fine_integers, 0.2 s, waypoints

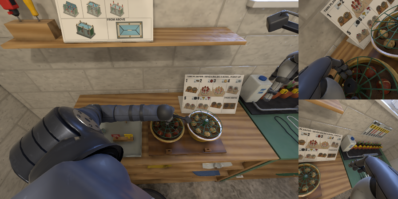R 553 -28 539, 0 0 -100, 100 0 0, 96, tips 15 -12 123, 21 106 124, 4 106 125, -13 107 122, -28 104 102. L 473 240 170, -1 0 -100, -92 -38 1, 49, tips 14 -15 124, 24 -79 125, 7 -79 125, -10 -40 66, -22 -39 60. Base. Head 43 47. Camera 108 54 774, 49 46 -73, 68 -73 0
55293,-2779,53871,-22212,-22213,1,9600,1496,-1196,12309,2111,10564,12424,395,10617,12530,-1254,10667,12163,-2815,10435,10223,47310,23980,16955,26062,-17456,-58,4920,1402,-1492,12377,2403,-7913,12505,650,-7912,12506,-995,-4006,6585,-2153,-3897,5985,0,0,0,7529,8255

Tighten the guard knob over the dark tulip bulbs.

55332,-2726,53855,-22214,-22215,6,9600,1493,-1193,12310,2112,10562,12425,393,10616,12531,-1256,10666,12164,-2816,10434,10224,47342,24028,16923,26047,-17455,-63,4950,1433,-1473,12373,2402,-7930,12507,648,-7887,12496,-999,-3997,6582,-2099,-3890,5952,-14,0,2,7527,8255
